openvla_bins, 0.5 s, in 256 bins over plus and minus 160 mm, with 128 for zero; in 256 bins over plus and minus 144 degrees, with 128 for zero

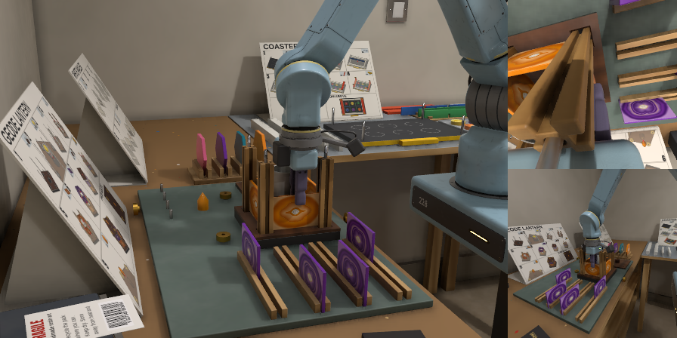R 76 46 933, 0 96 29, 26 28 -92, 13. Base. Camera 406, 0 -96 -29

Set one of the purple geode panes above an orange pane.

129 106 120 128 128 128 43 128 128 128
